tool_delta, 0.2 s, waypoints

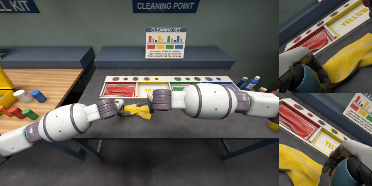R 75 540 388, 0 100 1, 1 -1 100, 36, tips 22 30 153, 30 86 155, 6 86 154. L -129 605 386, 1 100 -1, 0 -1 -100, 0, tips 22 -50 151, 30 -70 154, 6 -69 153. Base. Head 0 46. Camera 634, 0 72 70, 100 0 0

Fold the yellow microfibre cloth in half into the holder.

R509496515496500500499t500500500i500499500m500500500 L497501500t502487495i500511496m500505498 B500500500 E500500
